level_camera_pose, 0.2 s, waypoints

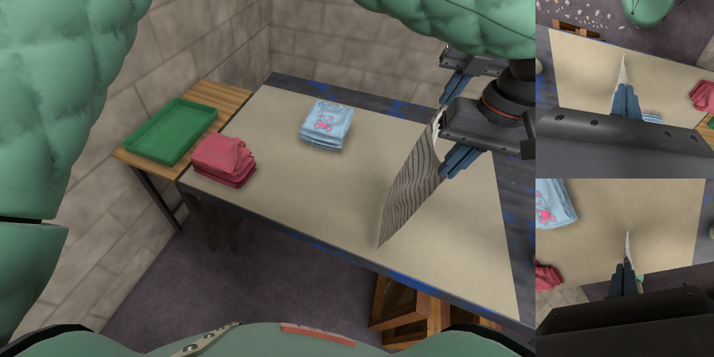R 418 319 486, 0 100 0, 91 0 -41, 1. L 318 319 268, -1 100 0, -91 -1 41, 2. Base. Head 0 52. Camera 1521, 0 79 62, 100 1 0
R605580372500600500591500459001 L580580317499600500409499541002 B500500500 E500500

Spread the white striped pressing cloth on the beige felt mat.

R608580370499600500591501458000 L583580315500600500409500542000
